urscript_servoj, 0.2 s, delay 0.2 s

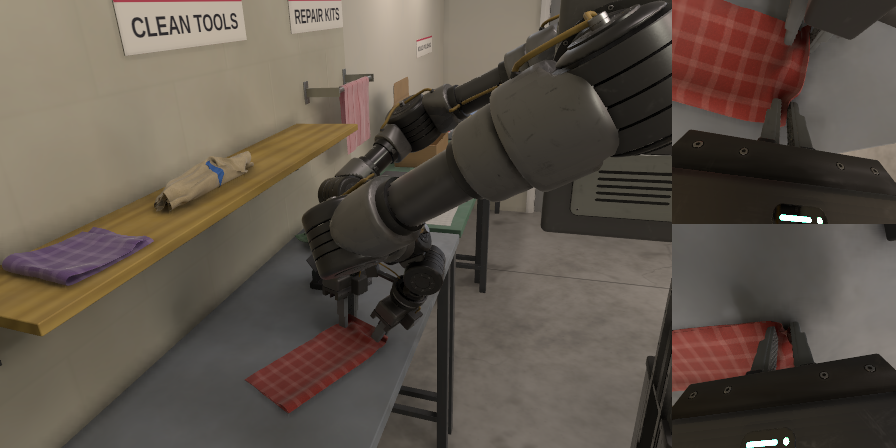R joints 66 13 -107 71 -57 -14 -12, 512 -106 14, 3 9 -100, -35 -93 -9, 18. L joints 58 -7 -114 83 -53 -58 -30, 425 -71 17, 49 -13 -86, -33 -94 -5, 10. Torso joints 941. Base. Camera 128 759 637, 38 -84 -38, -92 -38 -8
servoj([1.1595, 0.2214, -1.8591, 1.2453, -0.9911, -0.2417, -0.2161]) # right
rq_move(212) # right
servoj([1.0099, -0.1182, -1.9838, 1.4428, -0.9208, -1.0132, -0.5189]) # left
rq_move(232) # left
set_torso([0.941])
set_base([0.000, 0.000, 0.0000])

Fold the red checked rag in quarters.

servoj([1.1527, 0.2164, -1.8568, 1.2322, -0.9686, -0.2407, -0.2297]) # right
rq_move(240) # right
servoj([1.0096, -0.1176, -1.9890, 1.4367, -0.9118, -1.0045, -0.5260]) # left
rq_move(241) # left
set_base([0.000, 0.000, 0.0002])
